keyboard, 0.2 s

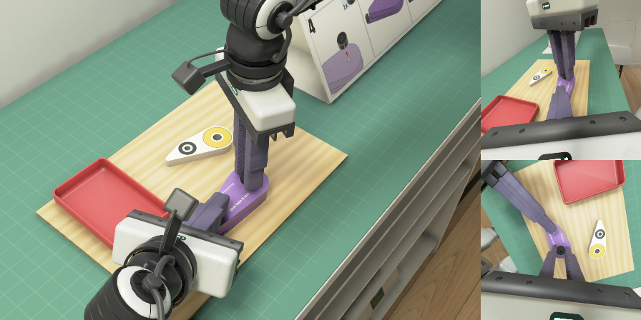R 27 607 541, 0 100 -1, -39 1 92, 21. L -12 611 488, 29 46 84, 94 1 -33, 0. Base. Camera 652, 2 73 68, 100 -3 0

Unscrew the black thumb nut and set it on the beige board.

R> r3 q4 x21
